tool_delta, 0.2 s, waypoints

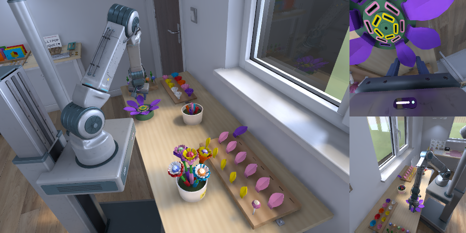R -266 656 1120, -13 91 40, -98 -17 7, 44. Base. Camera 704, -5 59 81, 100 9 0

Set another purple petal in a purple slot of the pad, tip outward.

R501499501500499500499 B500500500
